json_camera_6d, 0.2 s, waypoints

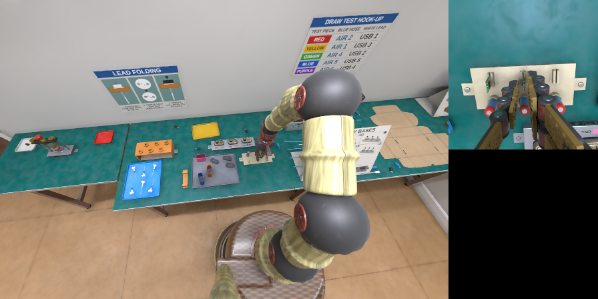R 207 38 983, 0 51 86, -99 10 -6, 12. Base. Camera 930, 0 -51 -86
{"arm": {"position": [0.207, 0.038, 0.983], "rotation": [0.113, 0.854, -0.508, -0.994, 0.096, -0.059], "gripper": 0.012}, "base": [0.000, 0.000, 0.000]}

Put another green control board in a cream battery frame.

{"arm": {"position": [0.207, 0.041, 0.992], "rotation": [0.113, 0.856, -0.504, -0.994, 0.097, -0.059], "gripper": 0.012}, "base": [0.000, 0.000, 0.000]}
